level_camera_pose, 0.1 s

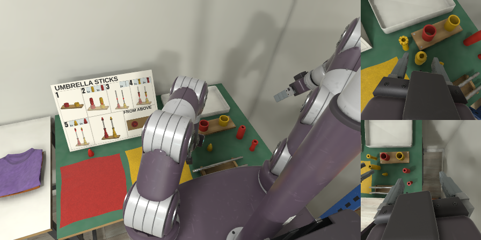R 465 629 742, -24 87 43, 87 0 49, 94. L 106 839 678, 20 71 68, 96 0 -29, 62. Base. Camera 1680, 4 74 68, 100 -5 0
R616657436476587543587500549094 L527710419520571568596500471062 B500500500

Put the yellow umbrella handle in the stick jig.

L528714423520571568596500471062
